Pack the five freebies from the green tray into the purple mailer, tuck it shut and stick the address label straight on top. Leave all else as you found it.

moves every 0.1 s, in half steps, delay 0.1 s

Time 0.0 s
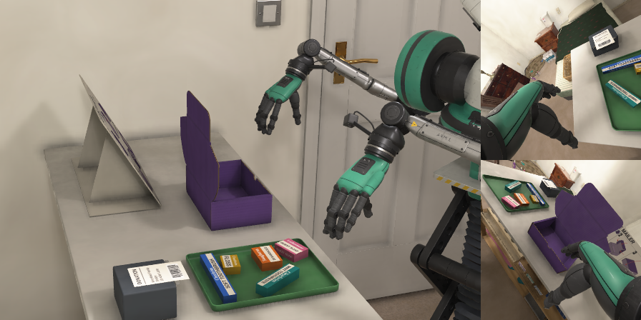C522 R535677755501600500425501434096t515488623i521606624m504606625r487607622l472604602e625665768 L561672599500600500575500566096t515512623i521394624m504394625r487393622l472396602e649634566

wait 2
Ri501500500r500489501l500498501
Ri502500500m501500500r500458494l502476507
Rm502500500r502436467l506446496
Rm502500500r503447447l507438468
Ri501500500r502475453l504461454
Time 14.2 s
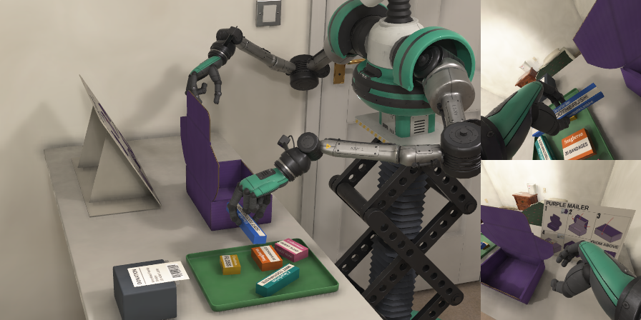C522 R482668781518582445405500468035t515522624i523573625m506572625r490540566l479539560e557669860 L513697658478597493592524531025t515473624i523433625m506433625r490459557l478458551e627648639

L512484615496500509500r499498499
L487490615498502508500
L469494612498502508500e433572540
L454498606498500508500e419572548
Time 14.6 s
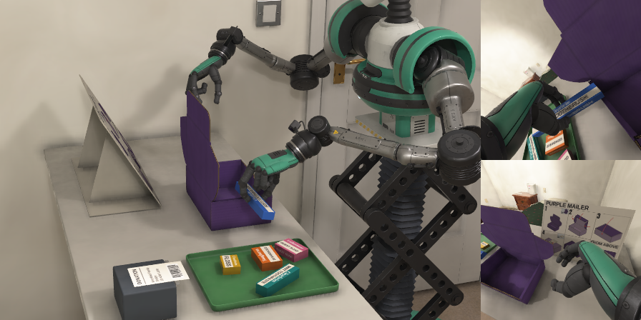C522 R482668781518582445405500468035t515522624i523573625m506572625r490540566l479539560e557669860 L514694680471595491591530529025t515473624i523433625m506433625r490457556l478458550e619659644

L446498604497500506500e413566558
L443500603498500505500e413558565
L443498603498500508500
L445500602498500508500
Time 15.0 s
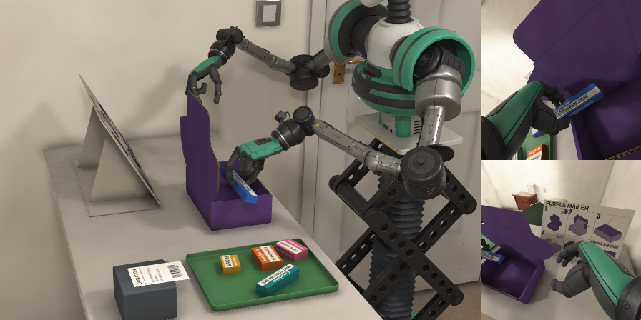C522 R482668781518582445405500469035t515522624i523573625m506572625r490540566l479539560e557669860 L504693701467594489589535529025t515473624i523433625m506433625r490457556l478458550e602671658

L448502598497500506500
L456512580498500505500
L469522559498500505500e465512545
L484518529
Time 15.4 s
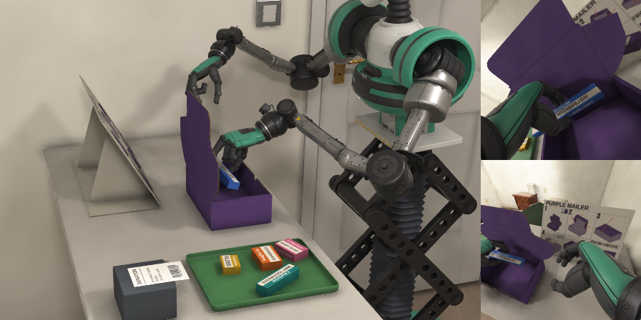C522 R482669781518582445405500468035t515522624i523573625m506572625r490540566l479539560e557669860 L494695719463592487587539529025t515473624i523433625m506433625r490457556l478458550e591677671

Lt500487497i500507499m500506499
hold
hold
hold
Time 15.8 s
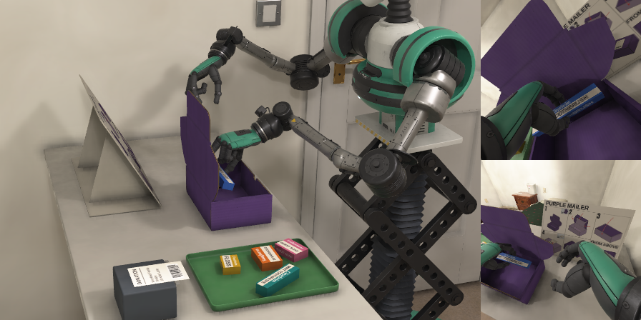C522 R482668781518582445405500468035t515522624i523573625m506572625r490540566l479539560e557669860 L493697722461591487587541529025t515473624i524433626m506433626r490457556l478458550e590677672

L492534498t501489497i499505498m500505498
L484568495t501490497
L484592493t501491498i499504499
L490588494t501488497e510514510
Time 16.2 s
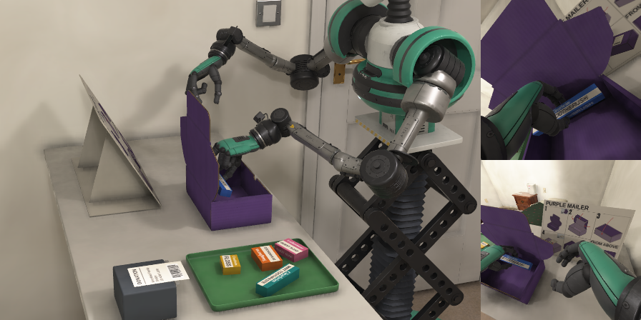C522 R482669781518582445405500468035t515522624i523573625m506572625r490540566l479539560e557669860 L490705721462591487587541529026t515474624i524433625m507433625r490457556l478458550e591679674

L496574497t501486497i499506499m499505498
R500498500 L500550500m499506498
L500524500t501486496i499507498m499507498
Lm500507498
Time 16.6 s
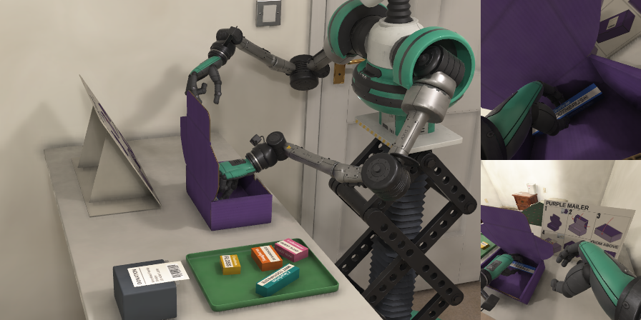C522 R482668781518582445405500468035t515522624i523573625m506572625r490540566l479539560e557669860 L489718721461591487587541529025t515473624i524433626m506433625r490457556l478458550e593681676

hold
hold
L500502500t501491498i500506498m500506498
L502500499t501497500i500502500m500502500
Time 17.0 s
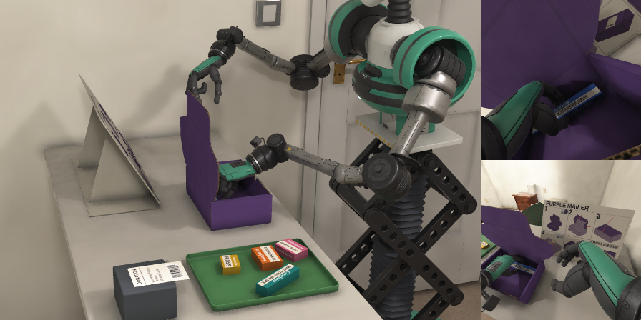C522 R482668781518582445405500468035t515522624i523573625m506572625r490540566l479539560e557669860 L490718721461591487587541529025t515472623i524432625m506432626r490457556l478458550e593681676

L502496499t500501500i500499500m500499500
L503490501t500501500i499499500m500499500
L505462502t500502500i500498500m500498500
L511432503t500502500i500497500m500498500
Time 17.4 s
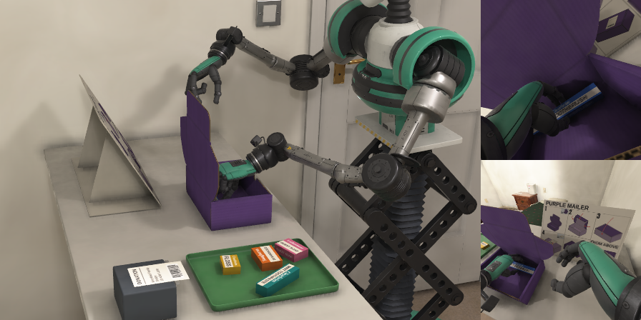C522 R482668781518582445405500468035t515522624i523573625m506572625r490540566l479539560e557669860 L490716721461591487587541529029t515475624i523431626m506430626r490457556l478458550e593680675

L525408507501500497500t500506500i500494500m500494500r500501501l500501501e494484481
L541406507502500495500t500512500i500490499m500490499r500501502l501503503e494482478
L552420482504500491500t500516501i500486500m500485500r500502506l500502504e511480462
L558444449505500488500t500515500i500487500m500487499r500501504l501502506
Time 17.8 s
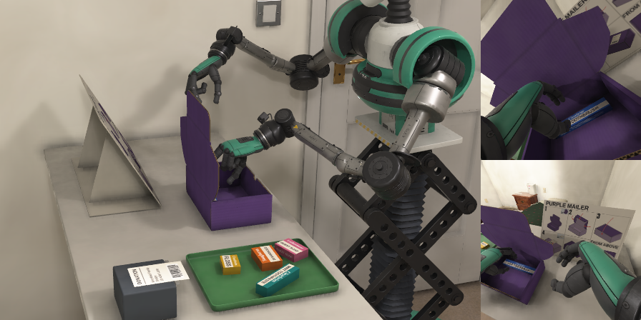C522 R482668781518582445405500468035t515522624i523573625m506572625r490540566l479539560e557669860 L497698721464593489588538529050t515485624i524420625m506420626r490458558l478460553e593677670

L557472418504500486500r501503504
L552490402502500487500i500496500r500501505l501500504
L550498394503500489500l500500502e575456426
L548500393505500488500l500500502e576446427
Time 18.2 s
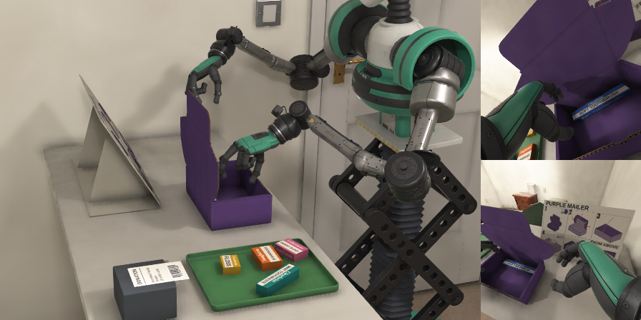C522 R482668781518582445405500468035t515522624i523573625m506572625r490540566l479539560e557669860 L508695703472595491591530530068t515494624i524412626m506412625r490460564l479461558e606671656

L544502390504500486500e576438435
L539506391504500486500r500500501e572434444
L535510391506500485500
L529516389506500483500
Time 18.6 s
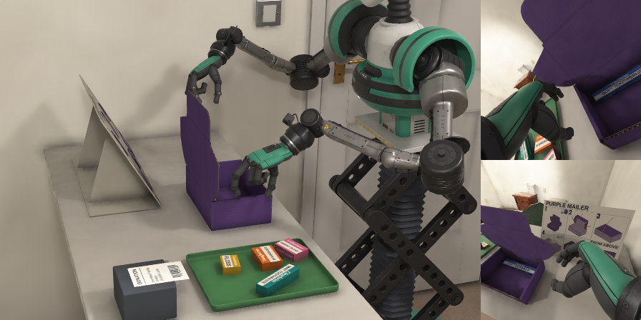C522 R482668781518582445405500468035t515522624i523573625m506572625r490540566l479539560e557669860 L516696681481598494593520530068t515495624i524412626m506412625r490460566l478461559e620658644

L524518388506500483500
L520522388506500483500
L516530390508500482500
L514538398506500483500
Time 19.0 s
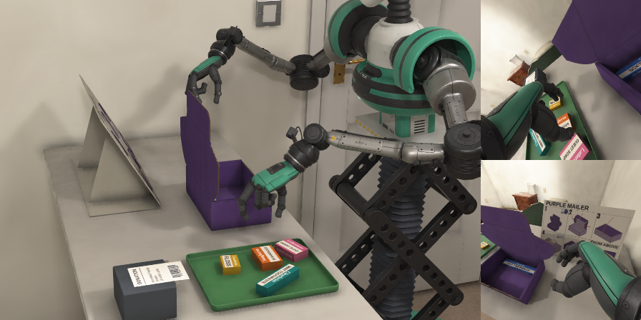C522 R482668781518582445405500468035t515522624i523573625m506572625r490540566l479539560e557669860 L520701658494600498595507531068t515495624i524412626m506412625r490460566l478461559e628648639

L510548428504498486500
L506552462
L503536489501500497500
hold
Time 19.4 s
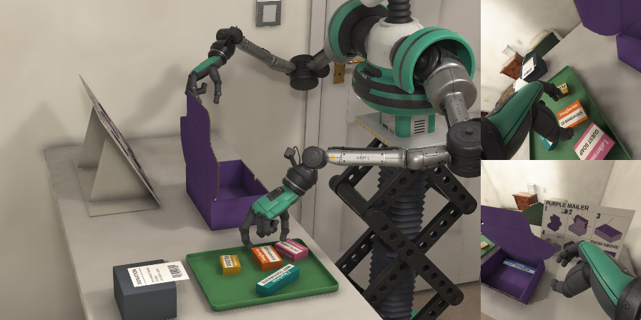C522 R482668781518582445405500468035t515522624i523573625m506572625r490540566l479539560e557669860 L522710648500600500595500531068t515495624i524412626m506412625r490460566l478461559e628648639

L500500500
hold
hold
L501520502t500492501i500505500m500506501
L502540503t500487501i500511500m500511501
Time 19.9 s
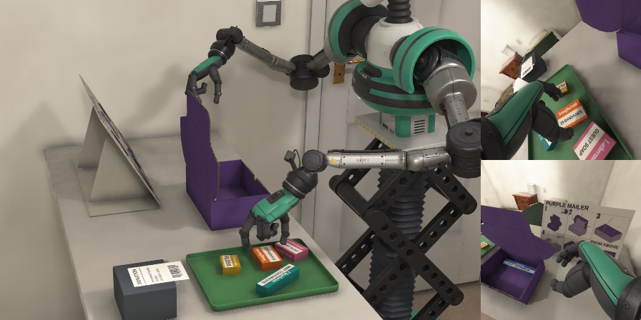C522 R482668781518582445405500468035t515522624i523573625m506572625r490540566l479539560e557669860 L522711648500600500595500531066t515494624i524412626m506413625r490460566l478461559e628649639

L502546503i500511500m500511500
L501534502t501497500i500501500m500501500
L501518502t501493499i500502500m500503499r500499498l501500499
Lt501492499r500500497l501500497
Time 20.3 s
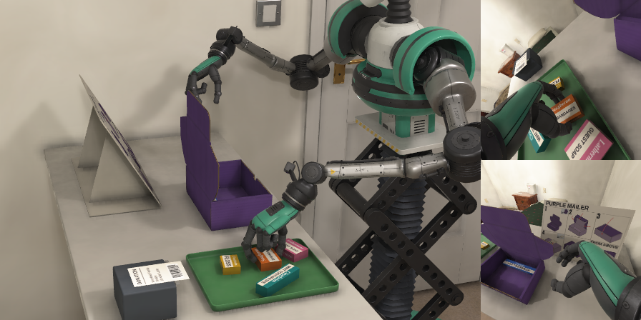C522 R482668781518582445405500468035t515522624i523573625m506572625r490540566l479539560e557669860 L522719649500600500595500531049t515484625i524420626m506420626r490460566l478461559e627652641

L500500500t501490499i500505500m500506499
Lt500490498i499506499m500507499r500500497
Lt500488498i499507499m500508499r500500497l501500498
L500494500t500487498i499507499l501499498
L502468499t501485497i500507499m500508498r500500497l501499498
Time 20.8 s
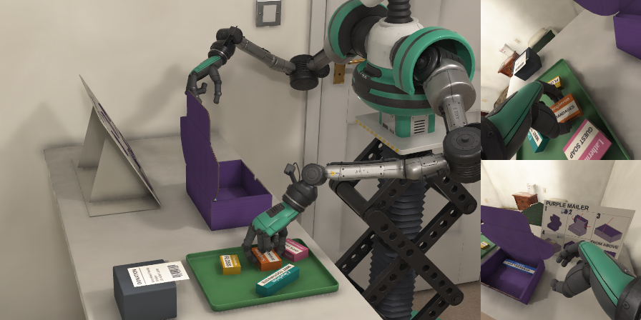C522 R482668781518582445405500468035t515522624i523573625m506572625r490540566l479539560e557669860 L522719649500600500595500531045t515482624i523422625m506422625r490460561l479461556e627652640

L500438504l500500498
L494420526
L489422554t501487498i499506499r500499498l500500498e485486494
L482438579
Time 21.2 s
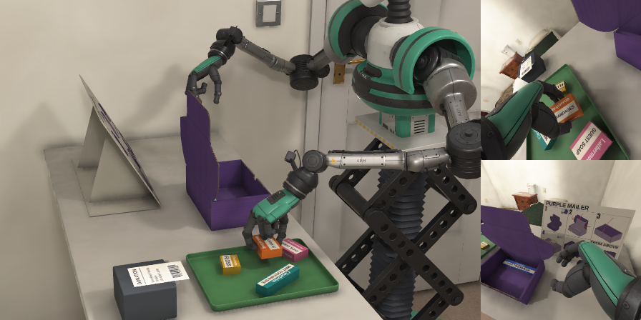C522 R482668781518582445405500468035t515522624i523573625m506572625r490540566l479539560e557669860 L522707652500600500595500531045t515482624i524422625m507423625r490460559l479461553e627648639

L480454594
L478466604m500506499r500499498l500499499
L476470605
L475474606
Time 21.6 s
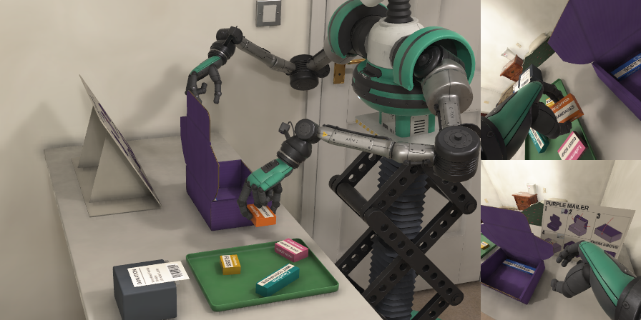C522 R482668781518582445405500468035t515522624i523573625m506572625r490540566l479539560e557669860 L518698671500600500595500531045t515482624i523422625m507423625r490459557l479460552e617655642

L473478607r499499499l500499499
L471486608
L470490609
L469494607e418528553
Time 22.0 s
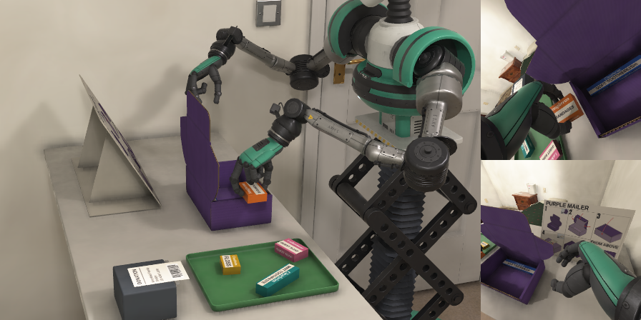C522 R482668781518582445405500468035t515522624i523573625m506572625r490540566l479539560e557669860 L513694692500600500595500531045t515482624i523422625m507422625r490458556l478458551e602663651

L466498606e420522557
L466500606
L467500608
L469500607
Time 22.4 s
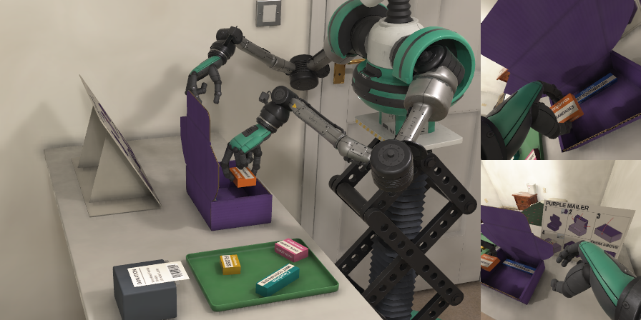C522 R482668781518582445405500468035t515522624i523573625m506572625r490540566l479539560e557669860 L506693714500600500595500531045t515482624i523422625m507422625r490458556l478458551e586668664

L468504603
L475514583
L482522558
L491518528e487500519
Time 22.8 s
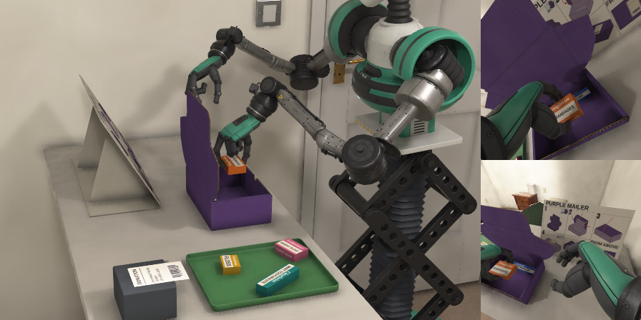C522 R482668781518582445405500468035t515522624i523573625m506572625r490540566l479539560e557669860 L501695733500600500595500531045t515482624i523422625m507422625r490458556l478458551e577670678

hold
L500500500
hold
hold
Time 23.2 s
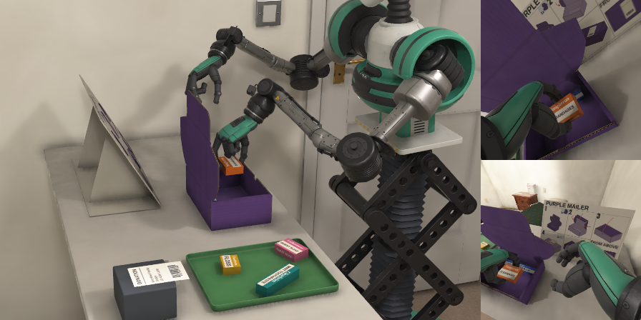C522 R482668781518582445405500468035t515522624i523573625m506572625r490540566l479539560e557669860 L500697735500600500595500531045t515482624i523422625m507422625r490458556l478458551e576669678

L500534500
L501568497
L501594497
L502592499
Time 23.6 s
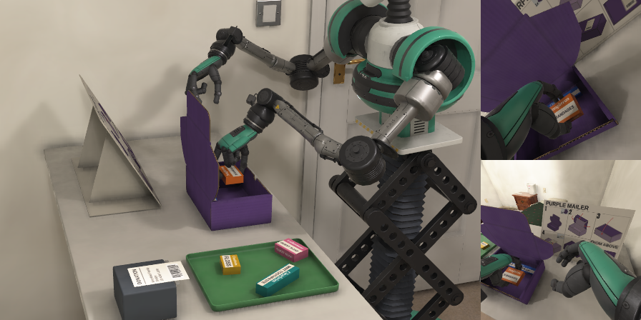C522 R482668781518582445405500468035t515522624i523573625m506572625r490540566l479539560e557669860 L500708735500600500595500531045t515482624i523422625m507422625r490458556l478458551e580673679

L500574500500500500500
L500548500
L500522500
hold
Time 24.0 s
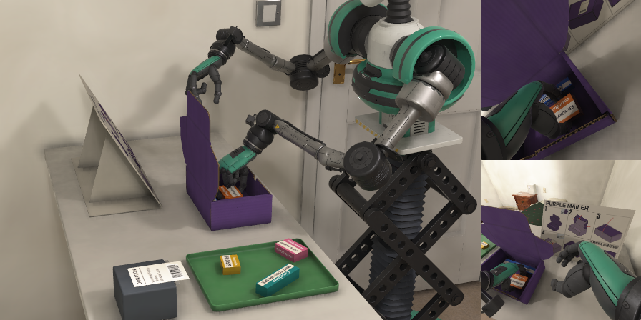C522 R482668781518582445405500468035t515522624i523573625m506572625r490540566l479539560e557669860 L500718735499600500595501531045t515482624i523422625m506423625r490458556l478458551e582676680

Lt500487498i500505500m499507498r500499500
hold
hold
hold
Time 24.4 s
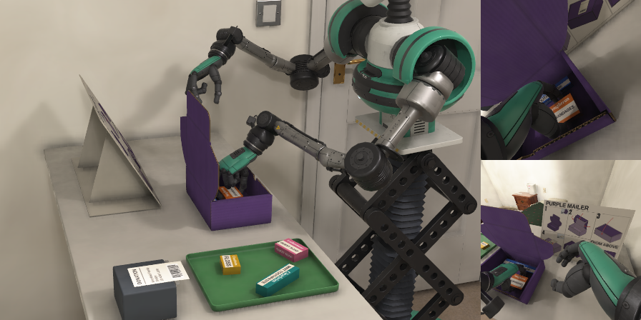C522 R482668781518582445405500468035t515522624i523573625m506572625r490540566l479539560e557669860 L500719735499600500595501531045t515483624i524422625m506423625r490457556l478458551e582676680

L502502499t500493499i500503499m500503499e495494496
L502498499t501500500i500500499m501500500
L499496498t500501500i500499500m500499500
L499488498t500502500i500498500m500499500
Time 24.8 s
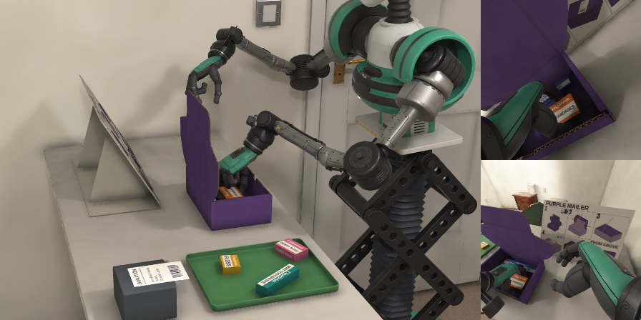C522 R482668781518582445405500468035t515522624i523573625m506572625r490540566l479539560e557669860 L500719735500600500595500531048t515484624i524421625m506422625r490457556l478458551e582675679

L497460499t500502500i500498501m500498500
L497428499t500502500i500497500m500497500
L498400497t500508500i500493500m500493500r500502503l500501503
L502392487i500495500r500503504
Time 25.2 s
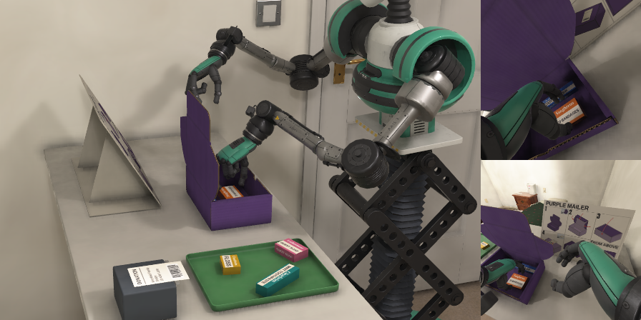C522 R482668781518582445405500468035t515522624i523573625m506572625r490540566l479539560e557669860 L500706735500600500595500531054t515487624i524417625m506418625r490458556l478459551e579672678

L516418454500496500500r500502506l501502506e500476463
L528452420500492500500i500499500l500501504e528482440
L539482393499490498500r500500503l500500503e552490429
L540492388501490497500r500500502l500500502e565490429
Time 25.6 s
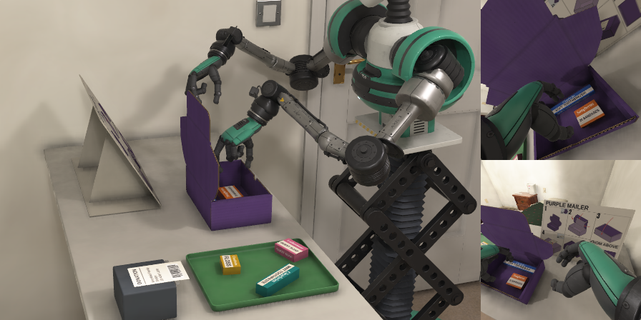C522 R482668781518582445405500468035t515522624i523573625m506572625r490540566l479539560e557669860 L504694721499600500594501535064t515493624i524414625m506414625r490460562l478460557e583669668

L541500385501488497500r500500502e571488430
L539500386500488500500r500500502l501500502e575482433
L543502389500488500500r500500502e578478438
L546504389500488500500r500500502l501500501e582472442
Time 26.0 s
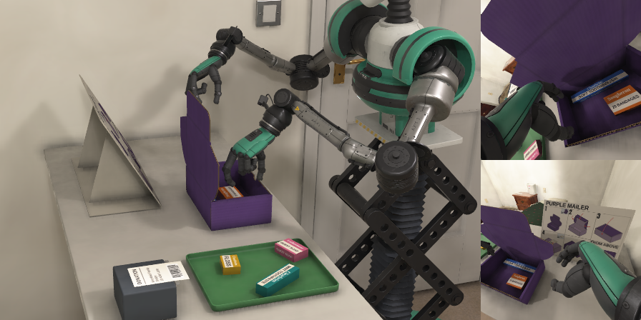C522 R482668781518582445405500468035t515522624i523573625m506572625r490540566l479539560e557669860 L512695698500600500590500543064t515493624i524414625m506414625r490460565l478460559e598665654

L549508392500486500500e586468449
L556512395499484498500e586462454
L561518401499480498500e588454457
L566524405500480500500
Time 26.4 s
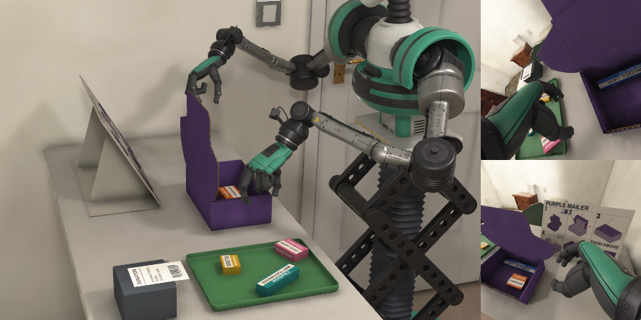C522 R482668781518582445405500468035t515522624i523573625m506572625r490540566l479539560e557669860 L523697677500600500585500553064t515493624i524414625m506414625r490460566l479460559e616658644

L569534411498480501500
L567542419498480501500
L548552443500484500500
L526552469
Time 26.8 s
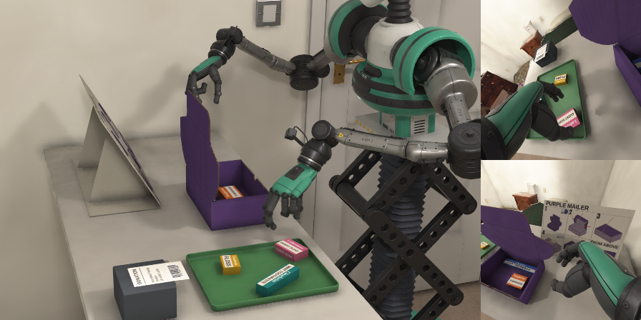C522 R482668781518582445405500468035t515522624i523573625m506572625r490540566l479539560e557669860 L535705661499600500577500563064t515493624i524414625m506414625r490460566l479460559e631647639

L509538488499498498500
hold
L500502500
hold
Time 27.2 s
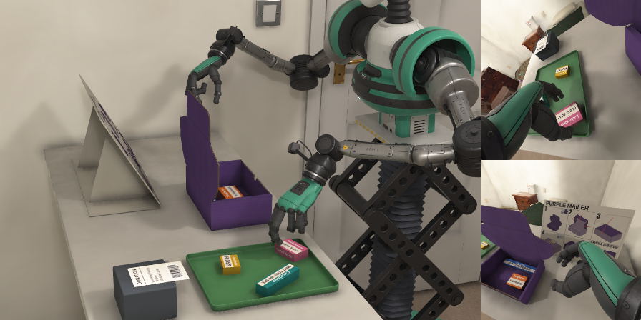C522 R482668781518582445405500468035t515522624i523573625m506572625r490540566l479539560e557669860 L536710659500600500577500564064t515493624i524414625m506414625r490460566l479460559e632648639

hold
L501520502t500494500i500506500m500505500
L501540502t500488500i500511500m500511500
L503544501t500488500i500512500m500512500
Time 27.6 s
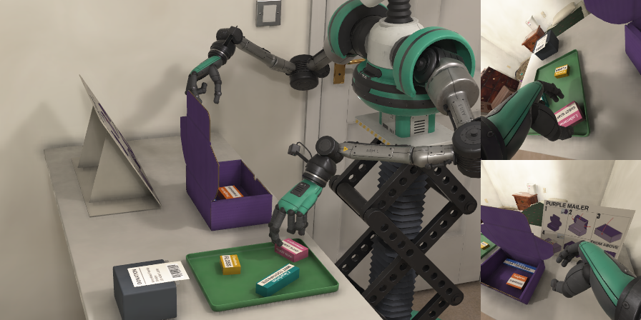C522 R482668781518582445405500468035t515522624i523573625m506572625r490540566l479539560e557669860 L536714659500600500577500564055t515488624i524419625m506418625r490460566l479460559e632649640

L500532500t500496500i500501500m500502500
L500518500t500502500i500501500m500501500
Lt500498500i500502500m500501500
Lt500492499i499507499m500506499r500500498l500500498
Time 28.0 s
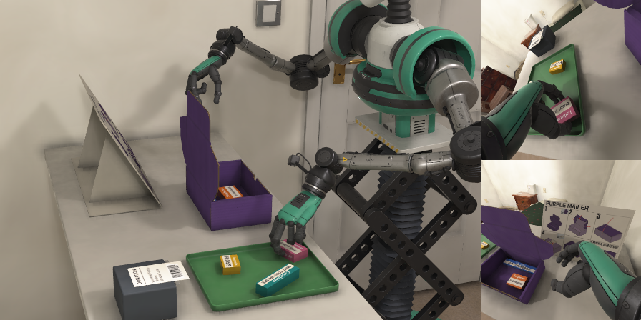C522 R482668781518582445405500468035t515522624i523573625m506572625r490540566l479539560e557669860 L536719659500600500577500564046t515484624i524423626m506423625r490460566l479460559e632651641

L501500502t501485498i499509499m500508499r500500497
Ll501500497
L501494502t501486498i499508499m500507499r500500497
L500466500t501486498r500500497l501499498
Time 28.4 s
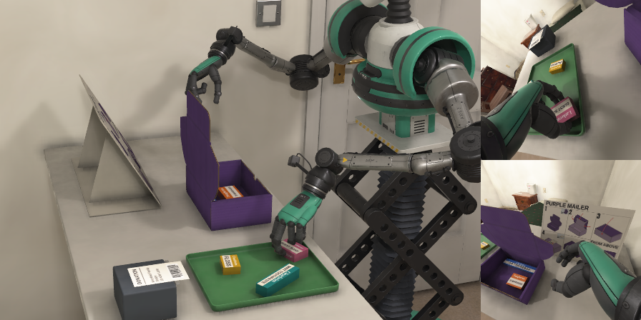C522 R482668781518582445405500468035t515522624i523573625m506572625r490540566l479539560e557669860 L536719660500600500577500564042t515482624i523426625m506426625r490460563l479460556e632651641

R500498500 L497436504m500507498l500500498
R494490497497500499500 L485418522500506500500t501486498i500507499m500506498r500500497l500500498
R487480493492500498500 L469420547500512500500t501488498l500500498
R481470487488500495500 L453434568500518500500t500489498i500506499m500505499r500499497l500499498
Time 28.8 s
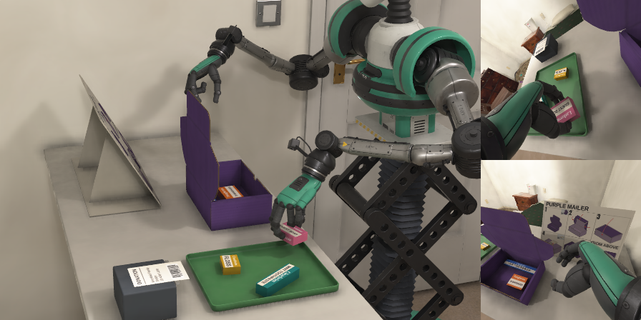C522 R481666780519580443405500468035t515522624i523573625m506572625r490540566l479539560e555669859 L534705664500600500579500561042t515483624i524426625m506426625r490460560l479460554e630650640

R478464485486500496500 L445452582502520499500t500490498i499505499m500504499l500499498e430546519
R474460478485500494500 L442464588502522499500r500499498l500499498e418548526
R474458471484502493500 L442468592500520500500t501491499r500499498e415546532
R476456461483502491500 L447476597500520500500t501489499l500499499e412544540
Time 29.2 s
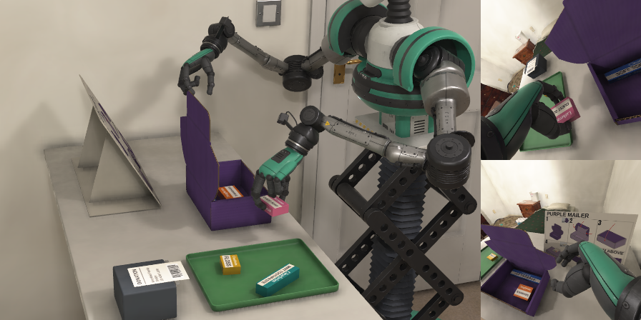C522 R476659776522573436405501469035t515522624i523573625m506572625r490540566l479539560e549668854 L523696681500600500587500549042t515483624i523426625m506426625r490459557l478459552e614659645

R475454452485502490500 L448480598500518500500t501487498i500506499m500506498r500499499e413536545
R472454442484500488500 L451490601500518500500t501486498r500498499e416532550
R472452433484500488500 L452494603501516502500t501487498e420526554
R475456422483502486500 L454502602501516502500t501488498e424522557
